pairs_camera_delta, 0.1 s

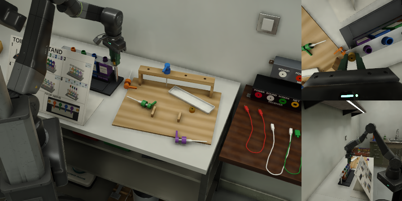R -164 -184 1848, -1 74 68, -70 -49 52, 24. Base. Camera 2095, 1 -74 -67

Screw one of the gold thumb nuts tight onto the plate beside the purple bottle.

position x=+0 y=+0 z=+0 rotation rx=-0.1 ry=+4.4 rz=+4.1 grip=-4 | base forward=+0 left=+0 turn_left=+0.0
